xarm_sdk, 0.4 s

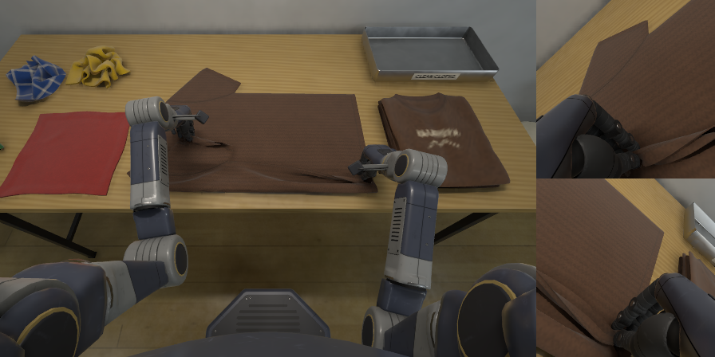R 467 -262 829, 0 0 -100, 100 0 0, 0, tips 14 41 125, 22 52 126, 4 52 126, -13 47 121, -28 49 109. L 602 236 829, 0 0 -100, -100 0 0, 0, tips 15 -40 125, 22 -53 126, 2 -48 125, -12 -47 122, -28 -49 109. Base. Head 0 60. Camera 100 0 1449, 50 0 -87, 0 -100 0
right.set_servo_cartesian([466.7, -261.8, 828.9, -179.9, -0.1, 90.0])
right.set_gripper_position(0)
right.move_thumb(13.6, 41.3, 125.0)
right.move_index(22.0, 52.4, 126.2)
right.move_middle(3.7, 52.4, 125.5)
right.move_ring(-12.5, 46.9, 121.2)
right.move_little(-27.8, 49.1, 109.0)
left.set_servo_cartesian([602.3, 235.9, 829.1, 179.9, 0.1, -90.0])
left.set_gripper_position(0)
left.move_thumb(15.4, -39.7, 125.5)
left.move_index(22.0, -52.7, 126.4)
left.move_middle(2.1, -47.7, 124.8)
left.move_ring(-12.4, -47.3, 121.8)
left.move_little(-27.9, -49.1, 109.0)
base.move(0.0, 0.0, 0.0)
head.move(0.0, 60.2)

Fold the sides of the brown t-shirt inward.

right.set_servo_cartesian([466.9, -261.9, 828.9, -180.0, -0.1, 90.0])
right.move_thumb(20.3, 82.0, 101.0)
right.move_index(18.3, 29.2, 114.2)
right.move_middle(4.9, 40.2, 118.9)
right.move_ring(-12.5, 46.7, 121.2)
right.move_little(-27.5, 49.4, 108.7)
left.set_servo_cartesian([602.4, 236.0, 829.4, 180.0, 0.1, -90.0])
left.move_thumb(20.4, -81.9, 102.2)
left.move_index(18.1, -26.2, 113.2)
left.move_middle(4.6, -38.5, 119.6)
left.move_ring(-12.5, -47.4, 121.9)
left.move_little(-27.5, -49.4, 108.7)
head.move(-0.1, 60.2)
